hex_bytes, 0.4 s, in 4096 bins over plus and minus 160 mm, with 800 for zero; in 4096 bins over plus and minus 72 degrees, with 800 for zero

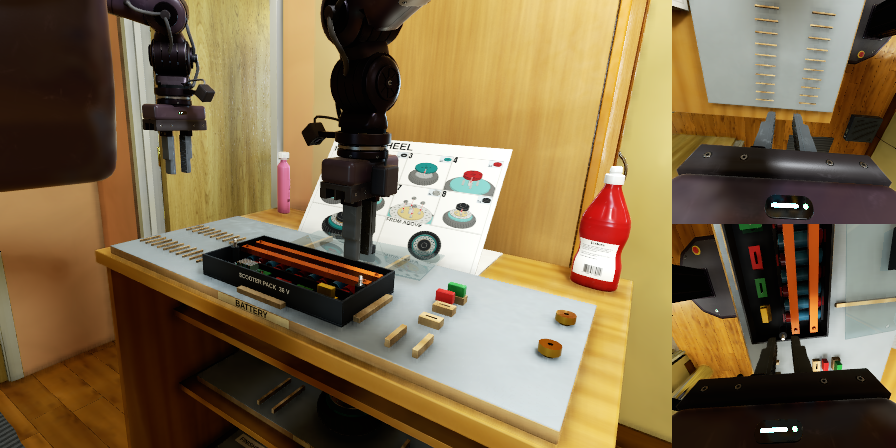R 36 177 533, 0 100 1, 60 -1 80, 19. L -313 123 845, 0 100 -1, -59 -1 -81, 23. Base. Camera 280, 1 26 96, 100 -3 0

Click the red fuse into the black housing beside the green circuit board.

4E0AD681180380484BD2C8057FB800800800800C96800800800
